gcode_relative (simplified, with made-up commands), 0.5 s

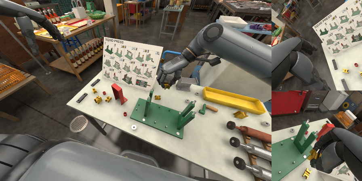R 464 -54 990, -9 -3 -100, -30 95 0, 18, tips 16 31 123, 25 65 124, 6 66 124, -14 60 121. L 395 435 1159, 0 0 -100, -100 0 0, 96, tips 17 13 122, 29 -106 123, 6 -107 125, -18 -107 121. Base. Head 14 50. Camera 125 19 1314, 62 16 -77, 25 -97 0

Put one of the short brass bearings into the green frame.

T1 G91 G1 X-56.4 Y51.3 Z70.9 A0.1 B0.1 C-19.6 S3.4
T1 M100 (thumb) 1.2 0.8 -0.8
